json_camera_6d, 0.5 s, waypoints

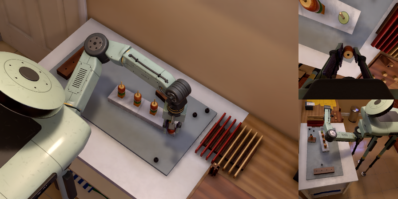R 88 112 1771, -5 57 82, 98 19 -6, 29. Base. Camera 1649, 6 -56 -82
{"arm": {"position": [0.088, 0.112, 1.771], "rotation": [0.190, -0.802, 0.566, 0.980, 0.186, -0.065], "gripper": 0.029}, "base": [0.000, 0.000, 0.000]}

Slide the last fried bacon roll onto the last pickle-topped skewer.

{"arm": {"position": [0.097, -0.005, 1.767], "rotation": [0.190, -0.804, 0.564, 0.980, 0.188, -0.062], "gripper": 0.027}, "base": [0.000, 0.000, 0.000]}
